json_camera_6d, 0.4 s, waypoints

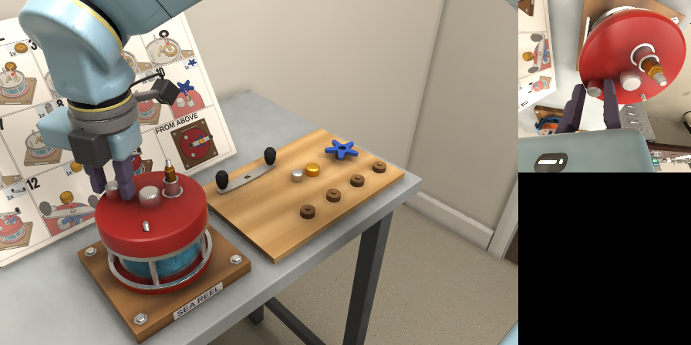R -159 17 519, 1 80 59, 94 19 -27, 28. Camera 449, -1 -80 -59
{"arm": {"position": [-0.159, 0.017, 0.519], "rotation": [0.331, -0.565, 0.756, 0.944, 0.186, -0.274], "gripper": 0.028}}

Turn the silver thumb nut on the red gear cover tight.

{"arm": {"position": [-0.160, 0.010, 0.528], "rotation": [-0.500, -0.511, 0.699, 0.866, -0.306, 0.395], "gripper": 0.028}}
